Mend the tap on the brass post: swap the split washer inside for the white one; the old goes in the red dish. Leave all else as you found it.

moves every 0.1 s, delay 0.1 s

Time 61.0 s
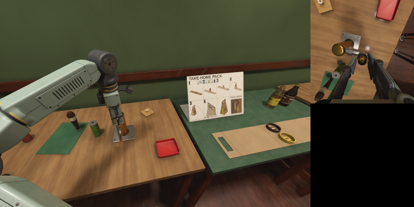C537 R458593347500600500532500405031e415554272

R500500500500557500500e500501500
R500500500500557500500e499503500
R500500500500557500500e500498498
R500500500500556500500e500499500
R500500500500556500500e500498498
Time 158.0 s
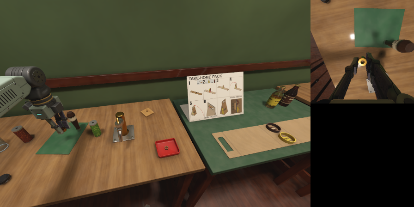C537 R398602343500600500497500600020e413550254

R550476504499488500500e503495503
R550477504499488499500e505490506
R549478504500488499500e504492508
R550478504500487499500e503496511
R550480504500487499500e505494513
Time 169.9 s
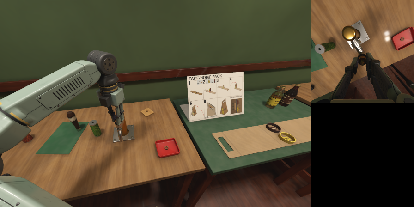C537 R458593347500600500591500459020e415555272

R501500501500556500500e501496499
R501500501500555499500e500501501
R501500501500555499500e500501501
R502500501500556500500e500501501
R502500500500555500500e500499500
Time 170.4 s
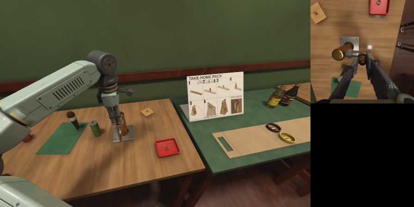C537 R458593347500600500512500401020e415555272

R501500500500552500500e500498499
R501500500500533499500
hold
R501500500500502500500
hold
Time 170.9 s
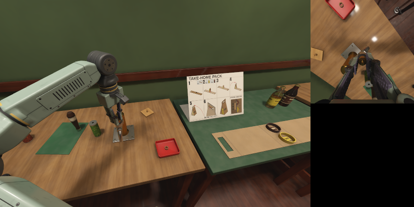C537 R458594348500600500445500416020e415555272

R501500500500500500510
hold
R500500500500496500500
R500500500500477500500
R500500499500456500500
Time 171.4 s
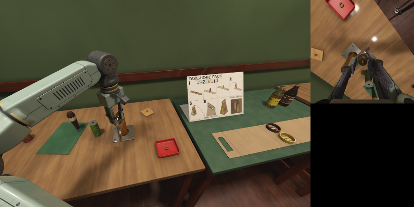C537 R459594348500600500447500415030e415555272

R500500499500446500500
R499500500500445500500
R499500500500444500500e503489494
R500500500500444500500e501496498
R500500500500445500500e499502500
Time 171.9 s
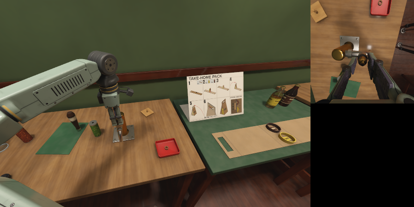C537 R458594347500600500535500406030e417546268

R500500500500444500500e500499499
R500500500500445500500e500500499
R500500500500444500500e501497498
R500500500501444500500e500500500
R500499500500444500500e499503502
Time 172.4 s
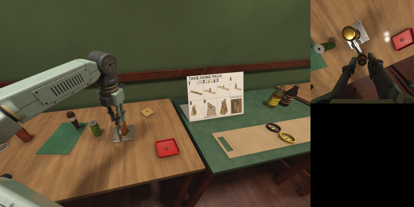C537 R459594347500600500598500479030e417546268

R500500500500445500500e499502501
R500500500500444500500e500500500
R500500500500444500500e501498499
R500500500500443500500e500500500
R500500500500443500500e501498500
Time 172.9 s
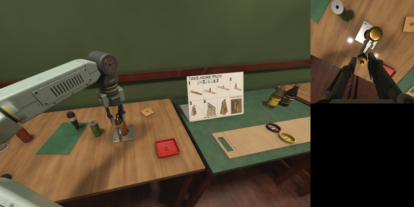C537 R459594347500600500570500572030e417546268

R501500500500444500500e499503501
R500500500500444500500e501498500
R500500500500445500500e501497499
R500500500500444500500e502496499
R500500500500448500470
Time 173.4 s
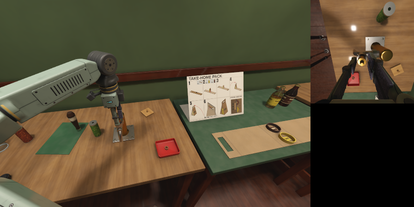C537 R459594347500600500474500597030e417546268

R500500500500466500500
R500499500500491500500
R500500500500520500500
R500500500500542500500e492520507
R500500500500552500500
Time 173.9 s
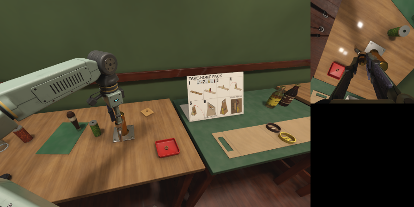C537 R459593347500600500441500580021e418543267

R500500500500553500500
R500500500500554500500
R500500500500554500500
R499500501500554500500e498507502
R500500501500554500500
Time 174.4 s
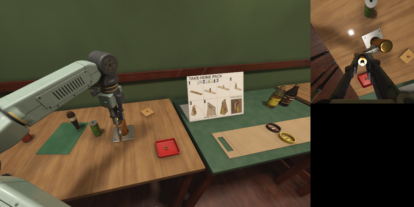C537 R459594347500600500532500595020e415554271

R500500501500553500500e500498499
R500500501500554500500e500499499
R500500501500553500500e501495498
R500500501500553500500e500501500
R500501501500553500500e500500500
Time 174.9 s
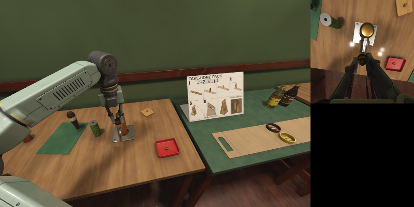C537 R459594347500600500597500526020e415555272

R500501501500555500500e500501501
R500501501500554499500e499502500
R501501501500553499500e500499499
R501501501500554500500e500500500
R501500501500553500500e500499499
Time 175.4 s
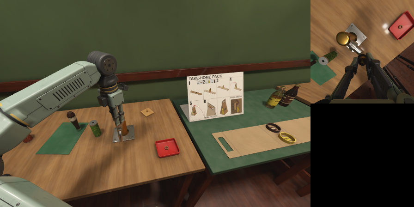C537 R458594347500600500575500434020e415555272

R501500501500555500500e500503503
R501500500500554500500e500498499
R501500500500553500500e500500500
R501500500500554500500e501496498
R501500500500554500500e500501500
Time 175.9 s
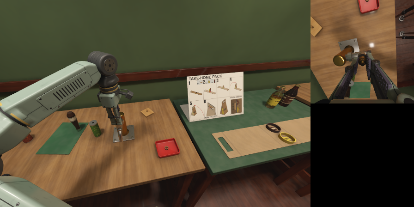C537 R459594347500600500488500401020e415555272

R501500500500553500500e500500500
R501501500500553500500e500500501
R501501500500554500500e499502500
R501501500499555500500e500500500
R500501500499550500500
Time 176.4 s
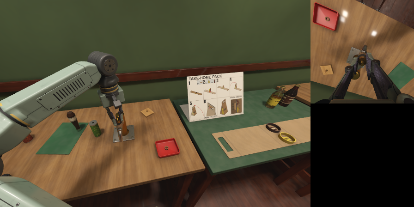C537 R459594347500600500411500455020e415555272

R500500500500531500500
R500500500500512500500
R500500500500502500500
hold
R500500500500500500511
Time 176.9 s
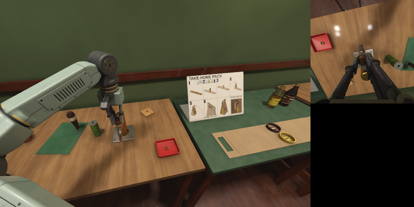C537 R459594347500600500400500501020e414557272

hold
R500500500500496500500
R500500500500478500500e502489496
R500500500500458500500
R500500500500448500500
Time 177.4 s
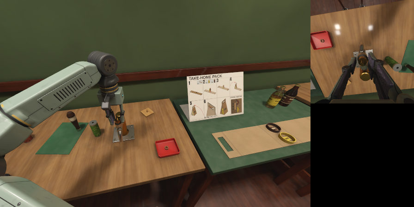C537 R459594347500600500401500488031e415555272

R500500500500446500500
R499500500500446500500
R500500500500447500500e502493496
R500500500500446500500e501497498
R500500500500446500500e499502500
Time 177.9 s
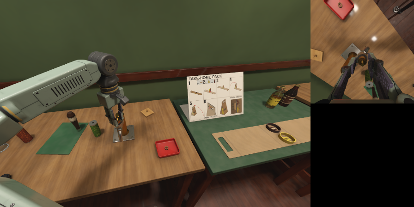C537 R459594347500600500453500412031e417547269

R500500500500446500500e500499498
R500500500501446500500e499502500
R500500500500446500500e500499499
R500500500500445500500e500500500
R500500500500447500500e501498499
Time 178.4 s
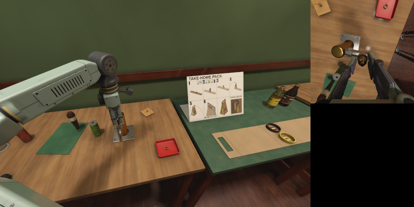C537 R459594347500600500547500412031e417547268

R500500500500447500500e499502500
R500500500500447500500e500499499
R500500500500446500500e500500500
R500500500500447500500e500499499
R500500500500446500500e499502501
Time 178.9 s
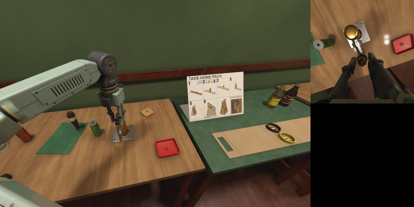C537 R459594347500600500599500489031e417546268

R500500500500446500500e501499500
R500500500500447500500e500501500
R500500500500445500500e501498499
R500500500500447500500e500500501
R500500500500446500500e501498500
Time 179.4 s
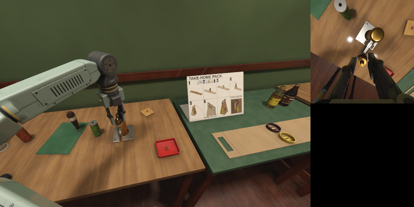C537 R459594347500600500565500576031e417546268

R500500500500446500500e500501501
R500500500500446500500e501498500
R500500500500447500500e500501501
R500500500500447500500
R500500500500451500469e505487496
